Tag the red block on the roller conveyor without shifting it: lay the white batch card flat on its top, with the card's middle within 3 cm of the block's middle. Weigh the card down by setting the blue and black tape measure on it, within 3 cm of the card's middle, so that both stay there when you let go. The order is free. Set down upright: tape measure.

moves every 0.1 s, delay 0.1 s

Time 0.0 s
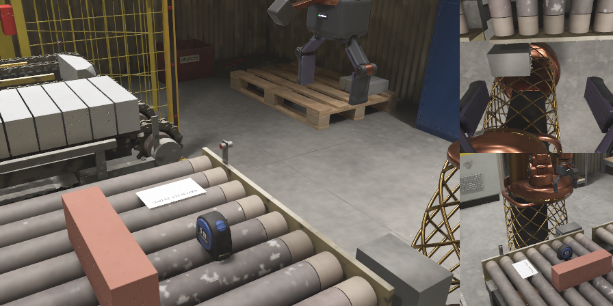C525 R535550406500600500449500586096e582453421

hold
R496503503
R490507507499500501500
R482513512498500503500
R475518518498500504500
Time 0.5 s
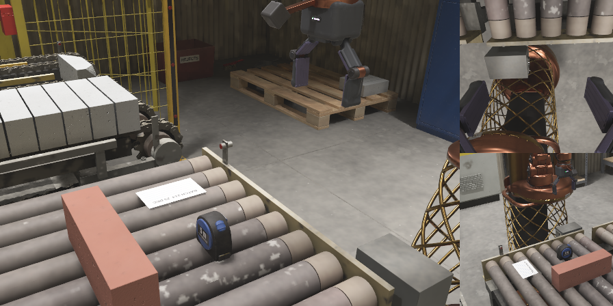C525 R529554410498600498449500586096e578455424

R469522523498500504500
R465524525497500505500
R462526527497500506500
R462527527497500507500
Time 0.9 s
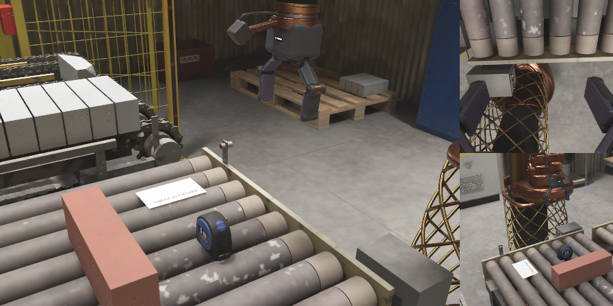C525 R517563419493600495449501586096e566463432

R461526527497500507500
R461526527497500507500
R461526527497500507500
R462526528497500507500
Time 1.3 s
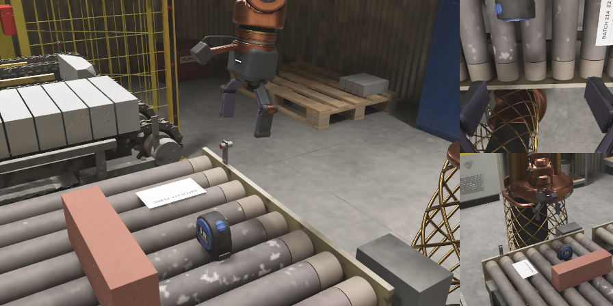C525 R500574430485598490449501586096e555473443

R463528527497500506500
R462528526498500506500
R464531525498501506500
R464532524498501507500
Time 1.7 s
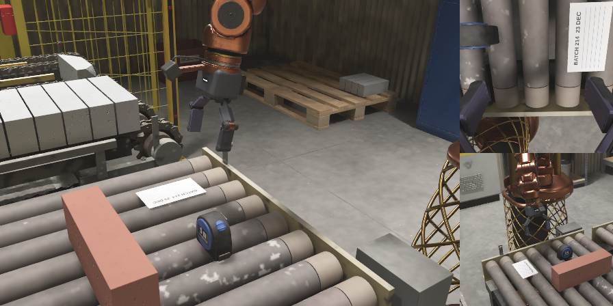C525 R485587441479597486449501586096e544487453

R466534524497500507500
R468536522497500507500
R472536521498501506500
R477535516
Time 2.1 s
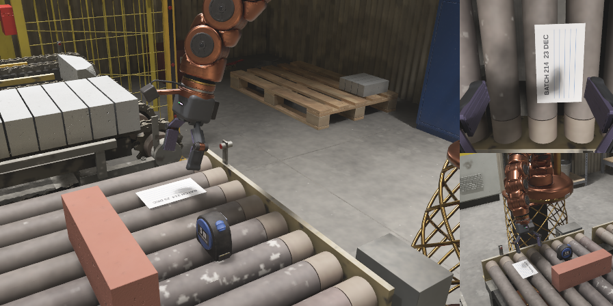C525 R472601450473594482449502586096e536504459

R483530512
R489524507
R494514504
hold
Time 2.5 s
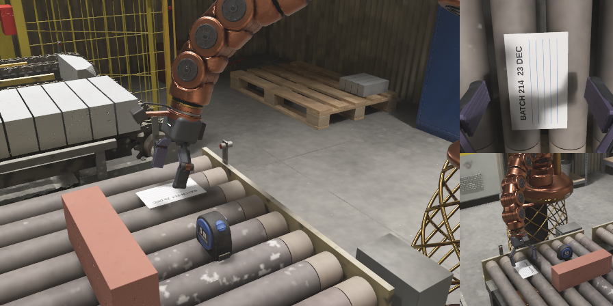C525 R467612454471594482449501586096e532515459

hold
R500501500501500501489
R500505500
R500509500500500500500
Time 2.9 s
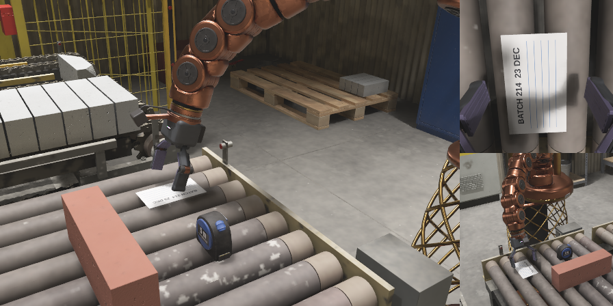C525 R467613454470594483449500586092e532516458

R500512500
R500513500
R500511500
R500507500500500500495
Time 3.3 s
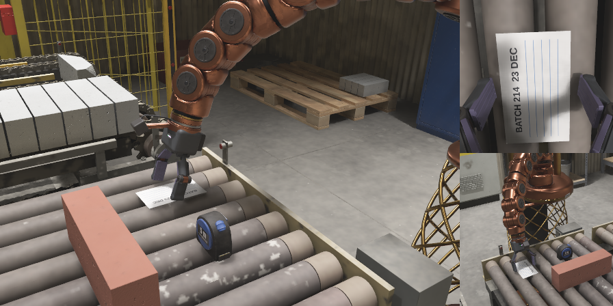C525 R467618454471594482449500586085e531520458

R498502503
R497500505
R497500504500500500486
hold
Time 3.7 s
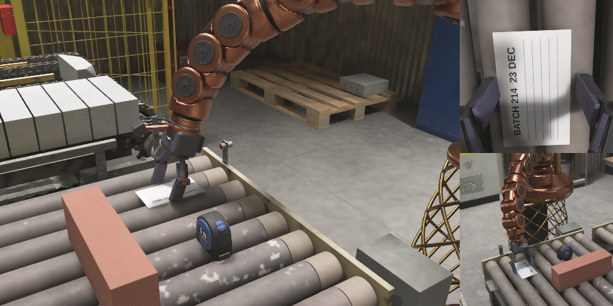C525 R466618455471594483449500586077e531521458

hold
hold
hold
hold
R499496501500503500500
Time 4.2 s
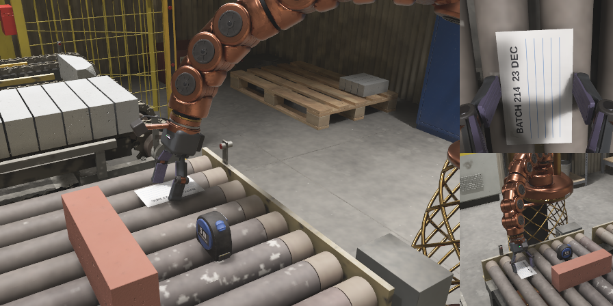C525 R466617455471594483449500586075e531520458

R499487501500506500492
R499473500500511501500
R499465499500514500500
R499462497499516499500
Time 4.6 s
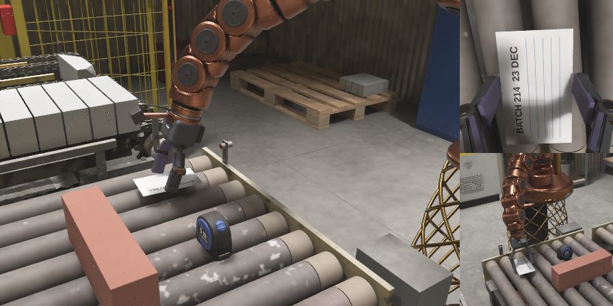C525 R466608455468594487462499592075e533512458

R498461494499517499500
R497464490500518499500
R495468484500518500500
R493472473500513500500
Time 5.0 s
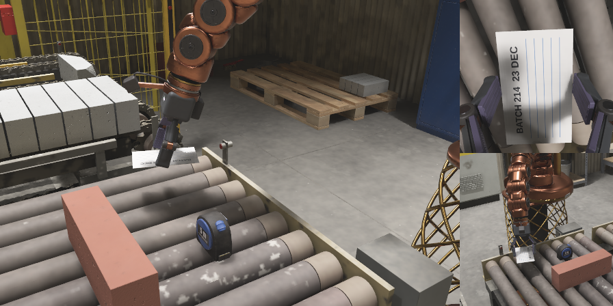C525 R465593451466594495487500599075e536500452

R491476462
R488484454501502500500
R487491450
R487498447500500500500
